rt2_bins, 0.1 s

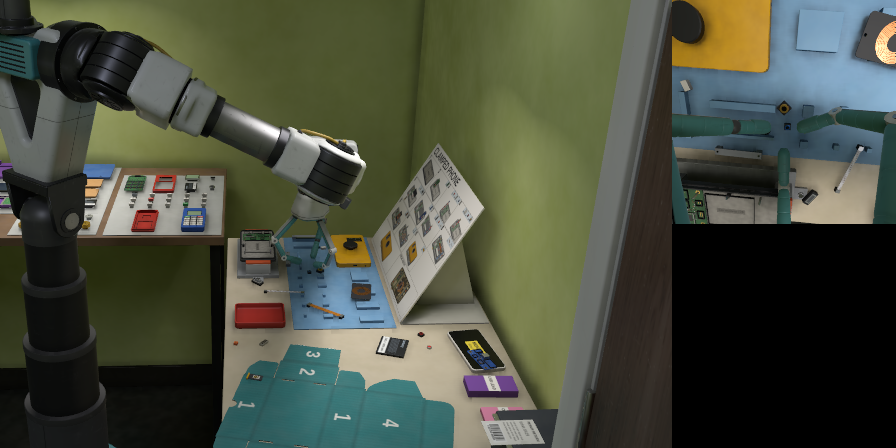R 515 -255 808, 5 1 -100, -97 -25 -5, 34, tips 0 -23 168, 20 12 168, -20 12 168. Base. Camera -912 -1261 1677, 77 50 -39, 56 -82 4

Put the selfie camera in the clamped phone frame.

0 128 128 127 127 130 139 205 128 128 128 128 128 128 128 128 128 128 128 128
